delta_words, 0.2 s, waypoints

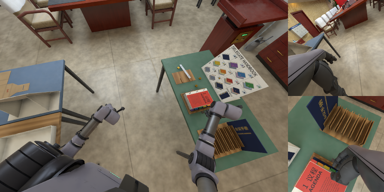R 515 736 204, 5 67 74, 19 72 -67, 15, tips 15 32 124, 22 61 125, 5 62 126, -12 62 122, -32 64 109. L -249 803 206, 4 100 5, 72 0 -69, 96, tips 15 12 123, 26 -105 124, 5 -106 125, -16 -106 122, -40 -102 103. Base. Camera 878, 0 92 39, 100 0 0

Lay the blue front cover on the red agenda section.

R right 30 up 54 near 18 tipnear 3 ccw 12 tipright 9 open 1t500499500i500502500m500501499r500500500l500501500 L right 0 B500500500
